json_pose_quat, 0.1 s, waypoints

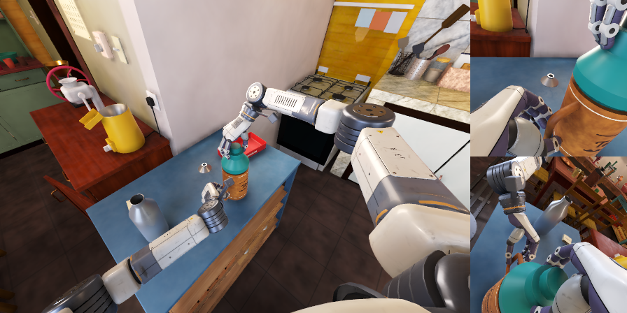R 620 -221 1003, 1 0 -100, -16 99 0, 56, tips 16 11 124, 24 82 125, 6 83 125, -10 43 56, -22 42 51. L 562 -151 862, 33 -62 -71, -88 -47 0, 18, tips 15 -30 124, 21 -63 125, 4 -63 125, -12 -64 122, -28 -66 109. Base. Head -21 43. Camera 126 -30 1469, 69 -26 -68, -36 -93 0
{"right": {"position": [0.620, -0.221, 1.003], "rotation": [0.003, -0.079, 0.997, -0.001], "gripper": 0.056, "thumb": [0.016, 0.011, 0.124], "index": [0.024, 0.082, 0.125], "middle": [0.006, 0.083, 0.125], "ring": [-0.010, 0.043, 0.056], "little": [-0.022, 0.042, 0.051]}, "left": {"position": [0.562, -0.151, 0.862], "rotation": [0.197, 0.791, -0.477, 0.329], "gripper": 0.018, "thumb": [0.015, -0.030, 0.124], "index": [0.021, -0.063, 0.125], "middle": [0.004, -0.063, 0.125], "ring": [-0.012, -0.064, 0.122], "little": [-0.028, -0.066, 0.109]}, "base": [0.000, 0.000, 0.000], "head": [-0.368, 0.747]}

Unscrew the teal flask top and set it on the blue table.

{"right": {"position": [0.620, -0.222, 0.999], "rotation": [0.001, -0.334, 0.943, -0.004], "gripper": 0.042, "thumb": [0.017, 0.041, 0.118], "index": [0.023, 0.066, 0.123], "middle": [0.006, 0.068, 0.122], "little": [-0.021, 0.041, 0.051]}, "left": {"position": [0.563, -0.151, 0.863], "rotation": [0.196, 0.791, -0.477, 0.329], "little": [-0.028, -0.067, 0.109]}, "head": [-0.353, 0.747]}
